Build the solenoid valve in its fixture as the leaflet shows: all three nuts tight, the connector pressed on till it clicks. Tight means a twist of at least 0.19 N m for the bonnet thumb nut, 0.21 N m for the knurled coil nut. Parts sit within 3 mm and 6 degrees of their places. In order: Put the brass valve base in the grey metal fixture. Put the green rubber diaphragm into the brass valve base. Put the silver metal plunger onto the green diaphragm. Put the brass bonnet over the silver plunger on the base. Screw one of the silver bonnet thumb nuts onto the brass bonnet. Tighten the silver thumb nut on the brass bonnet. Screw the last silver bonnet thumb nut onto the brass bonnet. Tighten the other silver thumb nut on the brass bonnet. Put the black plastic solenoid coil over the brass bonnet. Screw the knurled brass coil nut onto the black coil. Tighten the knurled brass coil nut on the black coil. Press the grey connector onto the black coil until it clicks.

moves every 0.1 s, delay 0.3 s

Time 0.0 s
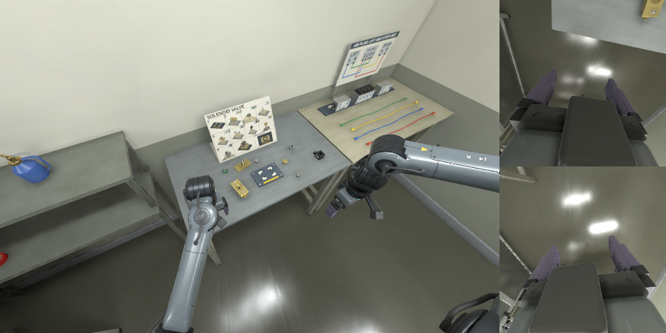C553 R580660322500600500589500545094e635562282 L464670317500600500589500545094e455636231 E473554

hold
B500499496
B502497487
B503494474
B504491461
B505488450
B506486441
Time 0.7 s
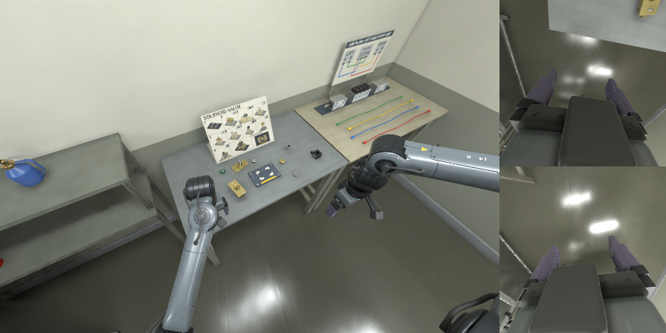C553 R581660321500600500590500544094e635562283 L466670318500600500590500544094e456636231 E473554

B507484434
B507483429
B507483427
B507483428
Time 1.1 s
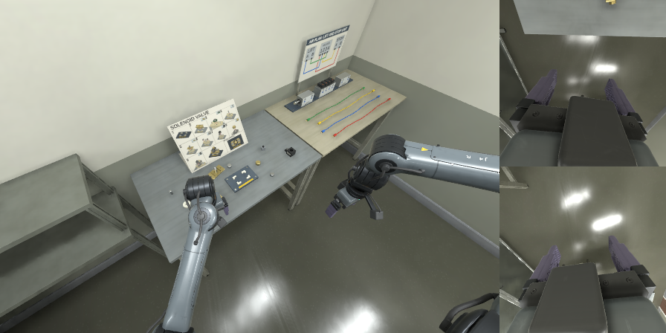C553 R586660322500600500590500544094e637563284 L470670320500600500590500544094e459636231 E473554

B507483430
B507484435
B506486441
B505489451
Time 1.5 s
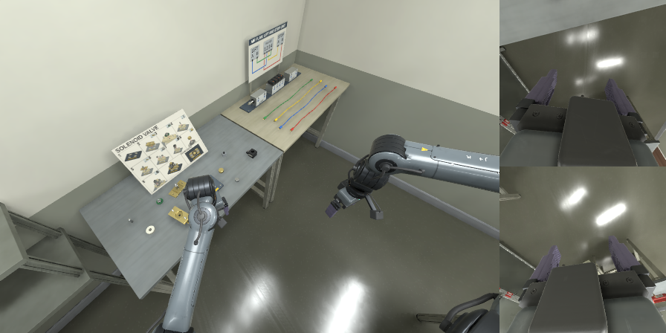C554 R585661320500600500590500543094e637563283 L469670318500600500590500543094e458636229 E473554

B504492462
B503494474
B502497487
B501499493
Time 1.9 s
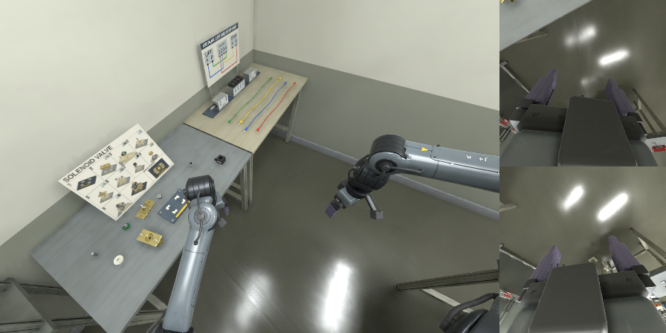C554 R584665316500600500590500544094e637568277 L468674312500600500590500544094e458641224 E473554

B503498487
B506497474
B509495461
B511493450
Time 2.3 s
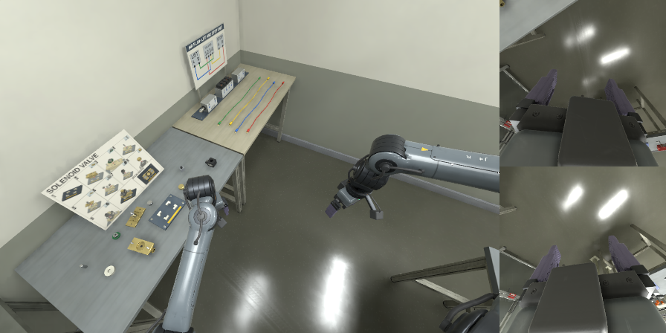C554 R586662323500600500589500546094e641564285 L470671317500600500589500546094e463638230 E473554

B513492441
B515491434
B516491429
B516490426
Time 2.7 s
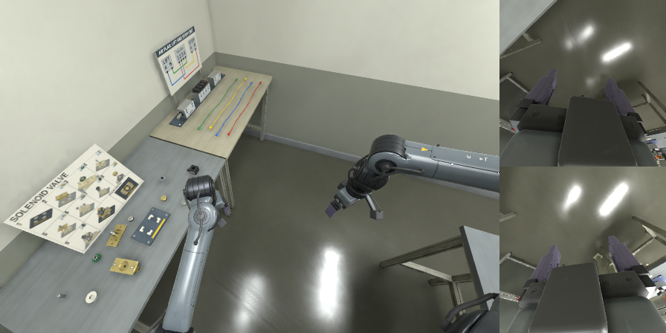C554 R584661322500600500590500544094e636563284 L468670319500600500590500544094e458637231 E473554

B516490426
B515490429
B514491434
B513492441
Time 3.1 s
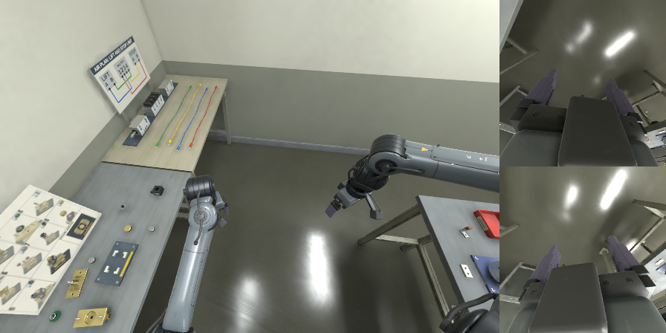C553 R584661321500600500590500543094e635563283 L468670319500600500590500543094e456636230 E473554

B512494450
B509495461
B506497473
B503498486
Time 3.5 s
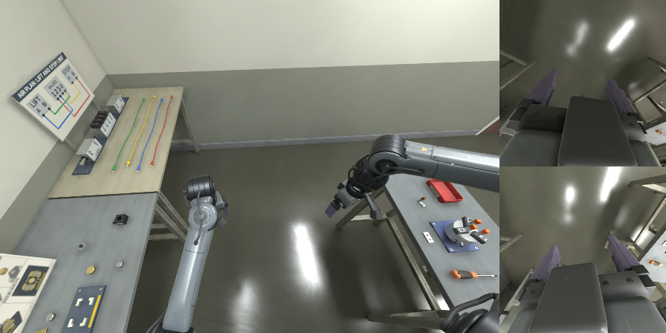C554 R581660320500600500590500544094e634563282 L465669317500600500590500544094e455636228 E473554

hold
hold
hold
hold
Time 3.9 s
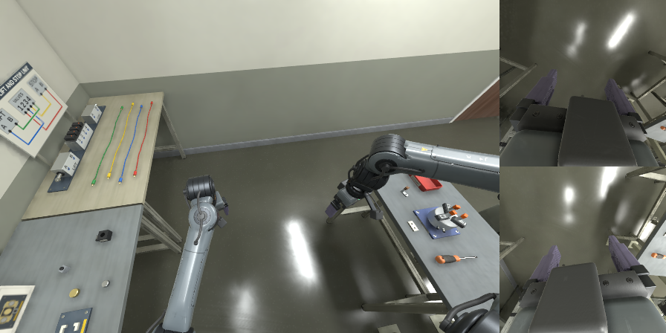C554 R582662325500600500589500546094e637565287 L466672320500600500589500546094e458638233 E473554

hold
E506500
E523499
E550499
E580498
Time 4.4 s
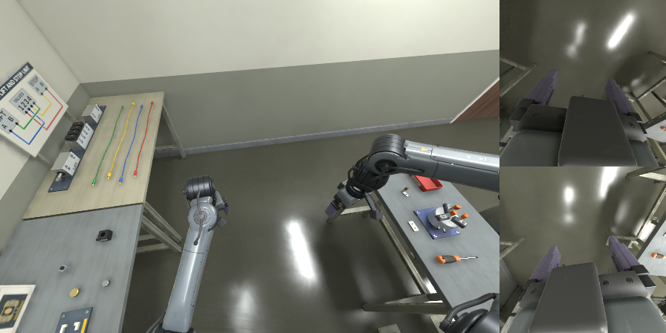C554 R581662325500600500589500546094e637564287 L466672320500600500589500546094e458638233 E473554

E609498
E632497
E648497
E658497
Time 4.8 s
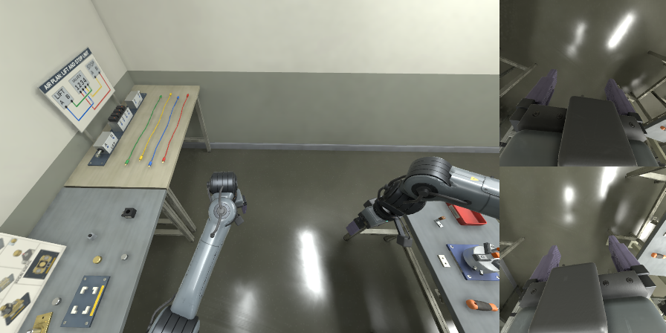C553 R598662306500600500596500529094e645564258 L483671321500600500596500530094e459638237 E486553

E659497
E652497
E638497
E616497
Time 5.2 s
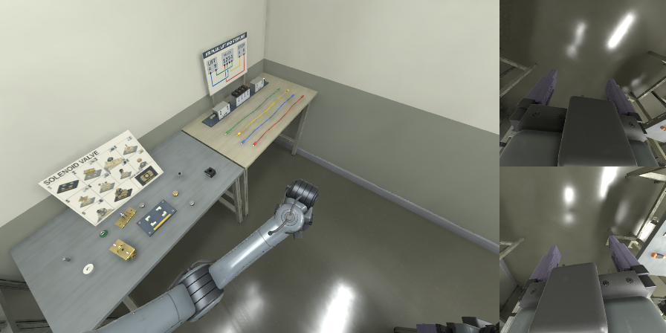C553 R623662237500600500595500468094e634564171 L538671316500600500595500469094e470638261 E524553

E589498
E557499
hold
hold
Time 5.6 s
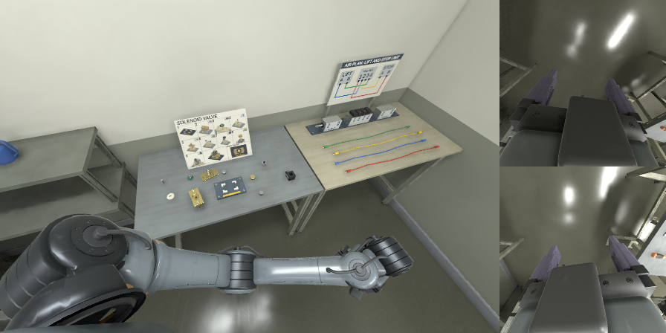C551 R601665167500600500559500419094e571567107 L578674281500600500559500419094e491641275 E558552

hold
hold
hold
hold
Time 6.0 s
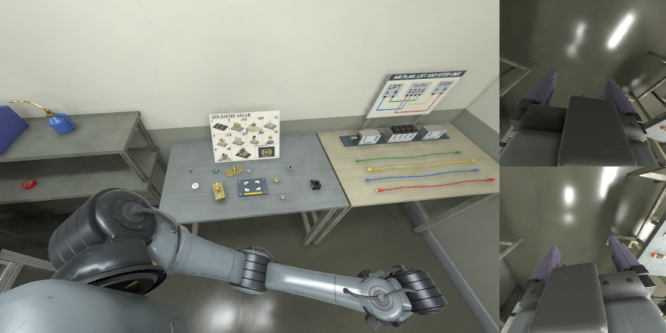C552 R583662144500600500541500409094e542564091 L585672260500600500541500409094e498638273 E566552

L499500502500500499478
L494501514500498494500
L488503528499496488500
L482504541499492483500
L479504547499488481500
L474508550500487488500
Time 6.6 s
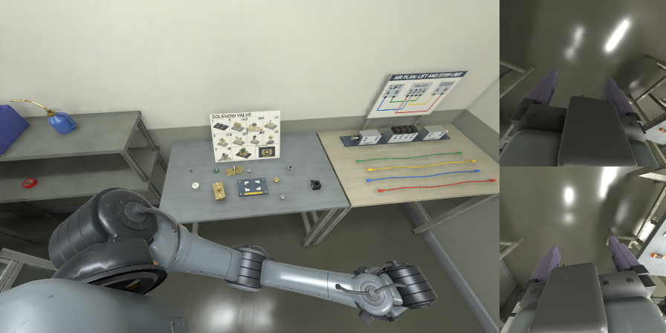C552 R583662143500600500540500408094e541564091 L583672264507600500542497409084e496640274 E566552

L470513551500487497500
L469515550500486502500
L466516550500486503500
L465517549500486503500
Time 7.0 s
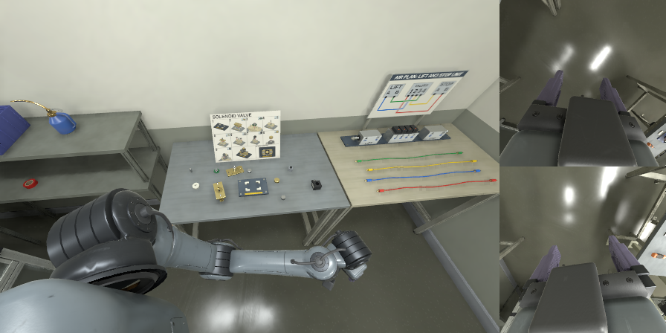C552 R583662143500600500540500408094e541565091 L573675285527596502555486418072e475651282 E566552

L464517547499486504500
L463516546499487505500
L462516546499487505500
L461516545499486504500
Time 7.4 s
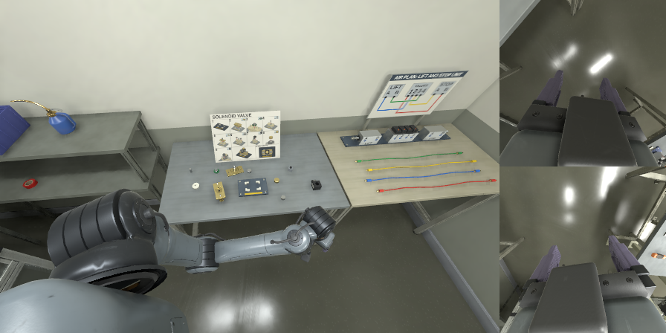C552 R583662143500600500540500408094e541565091 L557682307523597506572488432072e463654286 E566552

L460517543498486504500
L458517542498486505500
L458516541498486505500
L456517540497486505500
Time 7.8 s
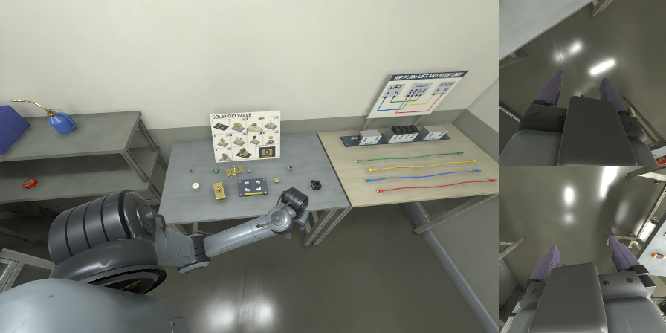C552 R583662143500600500540500408094e541565091 L540689327515599508585491449072e454655288 E566552

L456517539496486505500
L455517538496486504500
L455516537497486504500
L454516535498486503500
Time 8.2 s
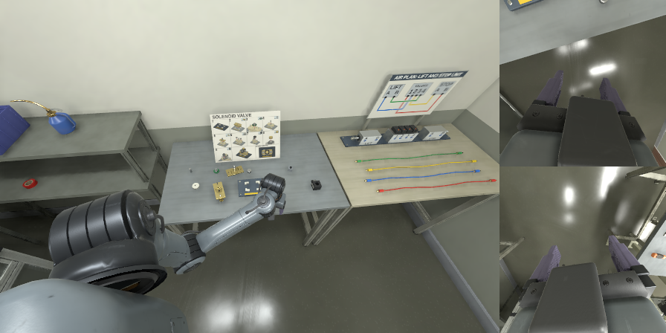C552 R583662143500600500540500408094e541565091 L521697346506600505595496469072e450655288 E566552

L453515535498487502500
L452514534499487501500
L452514534500486501500
L451514532500486501500
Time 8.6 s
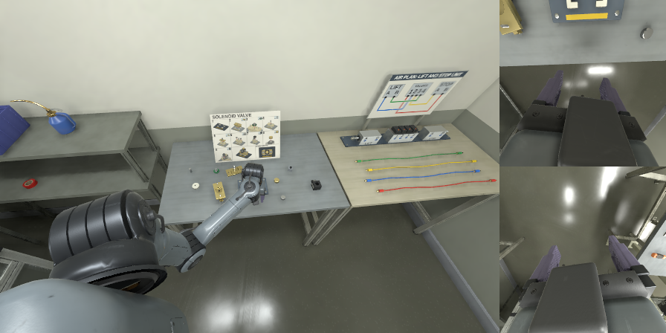C552 R583662143500600500540500408094e541565091 L501704362501600501599499490072e449655290 E566552

L451514532501487501500
L451513530501487500500
L454513527501488500500
L461513522501491501500
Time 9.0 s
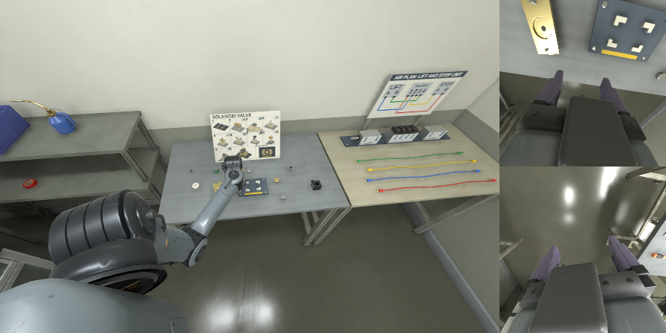C552 R583662143500600500540500408094e541565091 L479711377500600499599500511072e450654293 E566552

L471513516501495501500
L483513510
L492511505500499500500
L498506502
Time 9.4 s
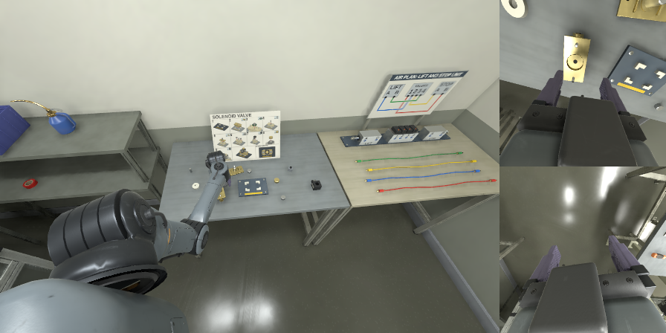C552 R583662144500600500540500408094e541565091 L460717388500600500596500527072e452652300 E566552

hold
hold
L498511497501499501500
L497523496
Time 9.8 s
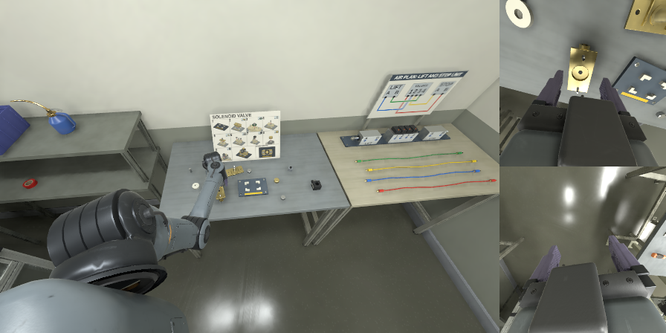C552 R583662143500600500540500408094e541564091 L457720390500600500596500528072e453651303 E566552

L498527497500499500500
L499523500
L500517501
L500512500
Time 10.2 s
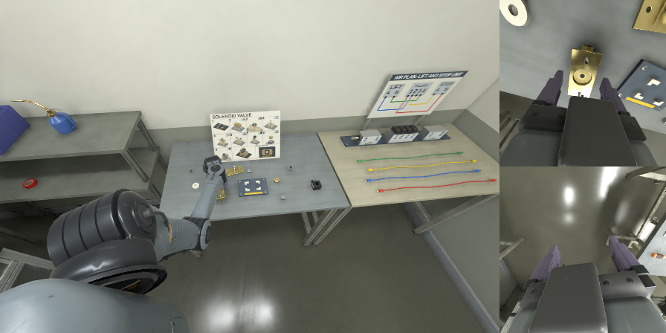C552 R583662143500600500540500408094e541564091 L456727388499600500596501529072e454652302 E566552

hold
L500501500
hold
L500500499500500500469
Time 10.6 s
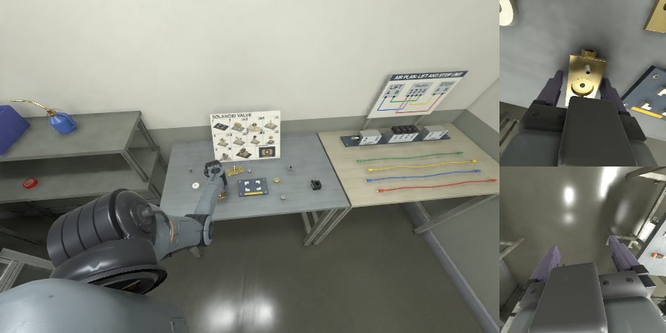C552 R583662143500600500540500408094e541564091 L456734389500600500596500530072e456651304 E566552

L500500500
hold
hold
hold
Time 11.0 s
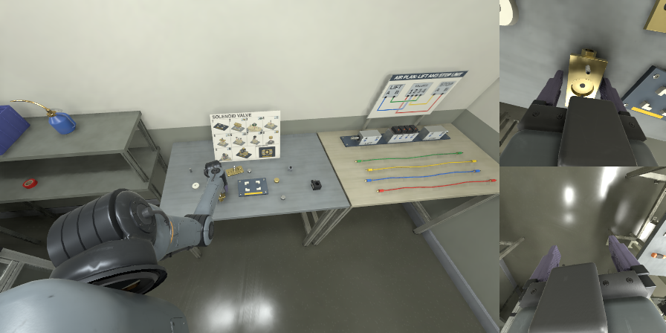C552 R583662143500600500540500408094e541564091 L456734389500600500596500530072e456651304 E566552

hold
hold
hold
hold
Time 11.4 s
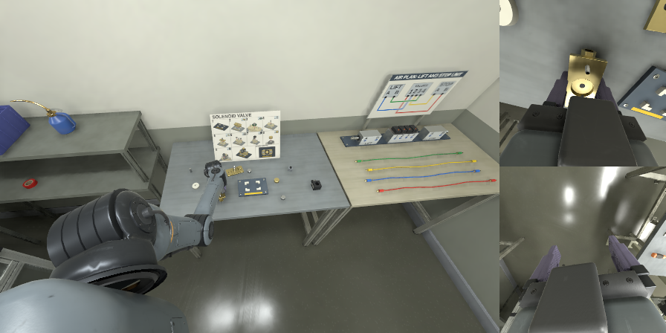C552 R583662143500600500540500408094e541564091 L456734389500600500596500530052e456651304 E566552

hold
hold
L499500501
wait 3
L511490502500492500500
L523478505500483500500
L534467509501475500500
L538460510500469500500e516491513
L540459510500467499500e517489519
L541459511500466499500e515487521
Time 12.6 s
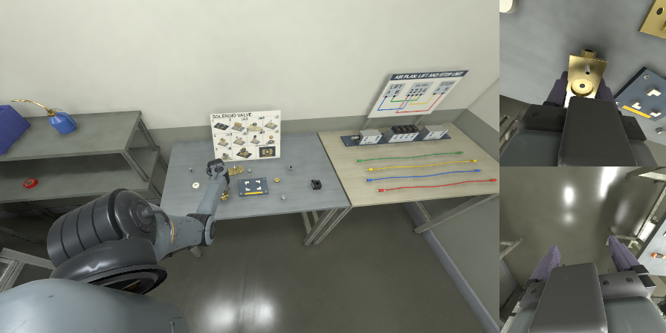C552 R583662143500600500540500408094e541564091 L461730389499600500591500541052e458650305 E566552

L541460510500466500500e513485524
L541460510500466500500e513482526
L540461510500467500500e509483525
L537463510500468500500e505485522
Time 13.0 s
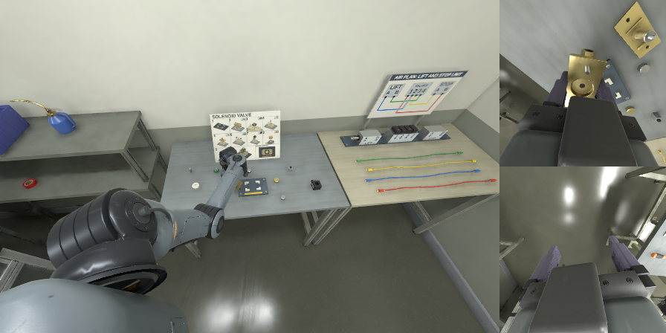C552 R583662143500600500540500408094e541564091 L477714393500600500560500580052e465646311 E566552

L531469508500473499500e504488517
L525474507500479499500e504490513
L518481505500486500500e502493509
L512486504500492500500
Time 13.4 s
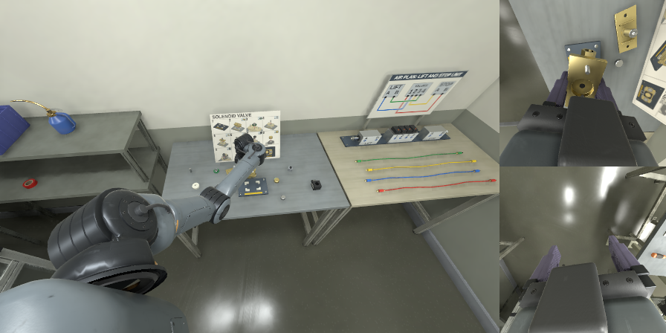C552 R583662143500600500540500408094e541564091 L494698396499600500514500599052e469639322 E566552

L506492501
L502496501
hold
hold
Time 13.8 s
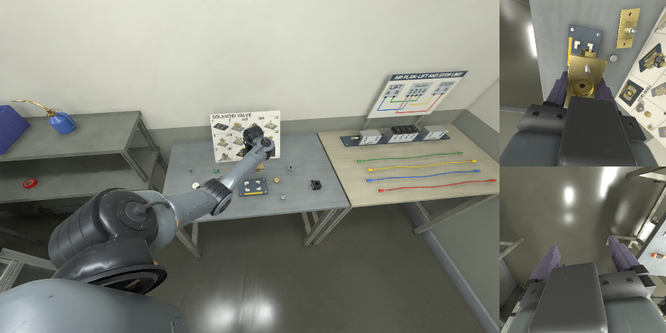C552 R583662143500600500540500408094e541564091 L503690398499600500491500600052e470635326 E566552

hold
hold
L501498501
L502498502
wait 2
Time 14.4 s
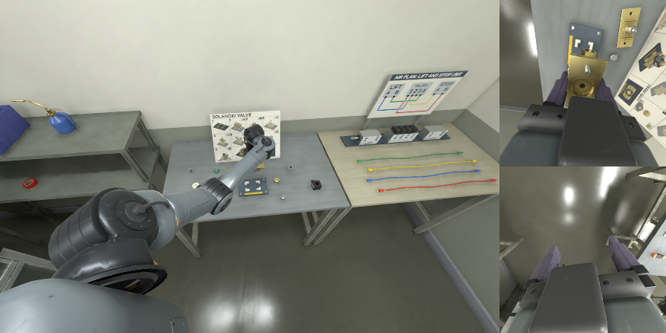C552 R583662143500600500540500408094e541564091 L503690398500600500491500600052e470635326 E566552

hold
hold
R500503501e500504500 L500501501e498504500
R500509501e500510500 L500507500e498510500
R500516500e500516500 L500514500e498516501
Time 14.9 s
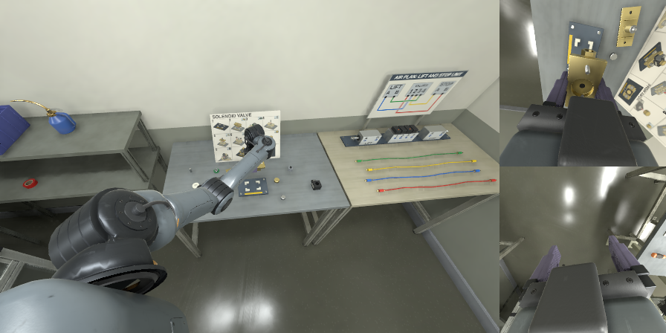C552 R583662143500600500540500408094e541564091 L504690398500600500491500600052e471634326 E566552

R500521500e500519500 L501519501e500520500
R500526501e502518502 L501523501e503521498
R500525501e502517502 L500522501e503520499
R501521500e500520500 L500519501e500520500
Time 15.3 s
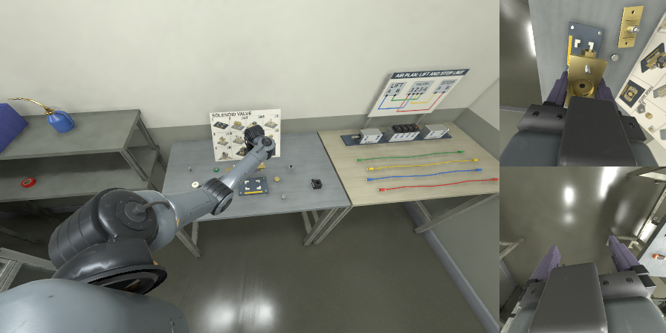C552 R585662144500600500541500409094e543565092 L504689399500600500490500600052e472635326 E566552

R500519501e499521500 L500517501e499520501
R500520501e500520500 L500518501e499520501
R500520501e500520500 L500518501e499520501
R500519501e500520500 L500517501e499520501
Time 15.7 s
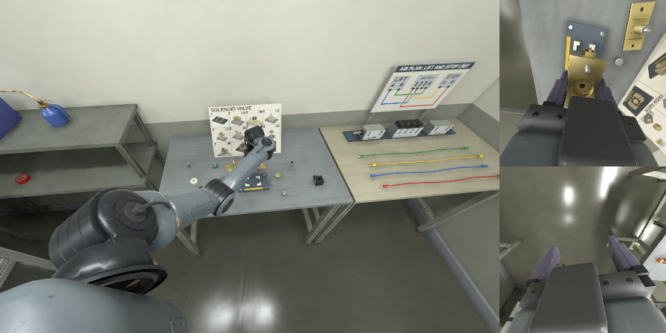C551 R583664144500600500540500408094e542564092 L504692399500600500491500600052e472635326 E566552

R500519501e499520500 L500517501e498520501
R501520500e500521500 L500518501e499520501
R500520500e500521500 L500517501e499520501
R500519501e500520500 L500517501e499519501
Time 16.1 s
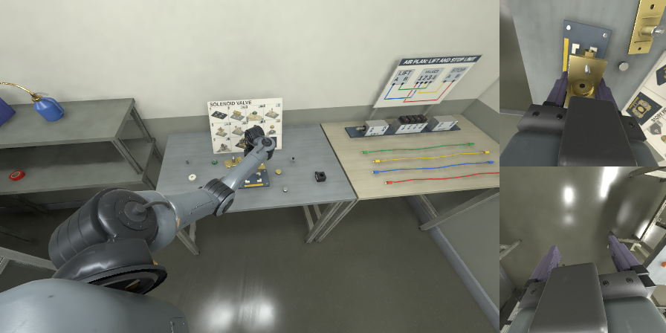C552 R583668139500600500540500408094e542567087 L504695394500600500491500600052e473638320 E566552

R500519501e500519500 L500517501e499519501
R500517500e498521499 L501514501e497519502
R500511500e497520498 L501508501e494517504
L500502501e497509502
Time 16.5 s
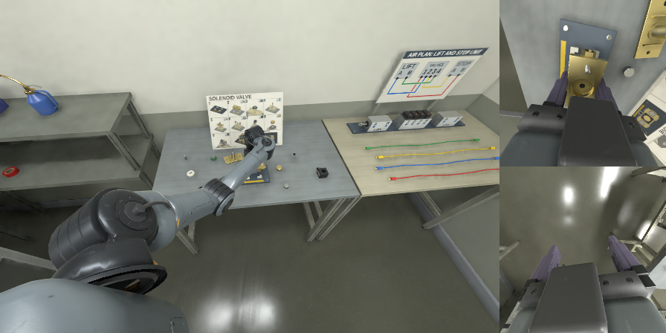C552 R585666143500600500541500409094e544566091 L505693398500600500491500600052e473637325 E566552

L500499501e500501501
hold
hold
hold
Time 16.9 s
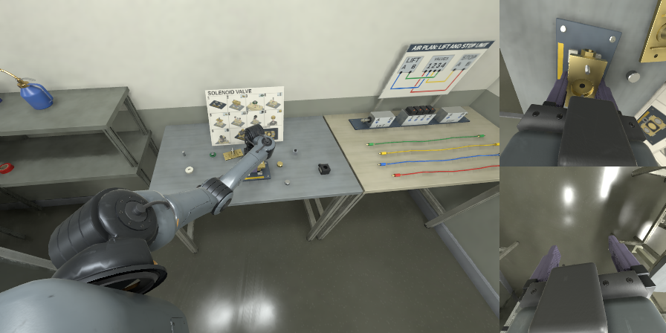C551 R582662141500600500540500408094e540564089 L505689397499600500492500600052e471635325 E566552

hold
hold
hold
L500499500
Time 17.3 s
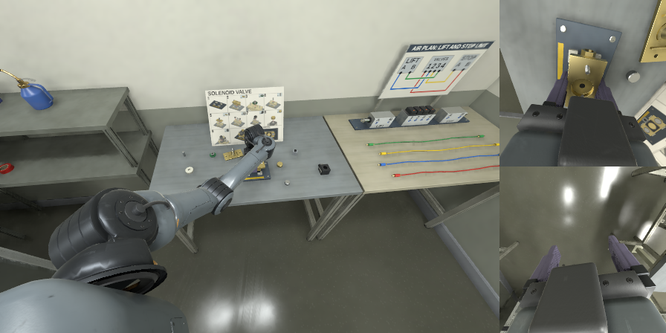C551 R582662141500600500540500408094e540564089 L505689397500600500492500600052e472634325 E566552

L499500498
L499501497
L500502499e498506495
L501503501
L500503501
L500502501
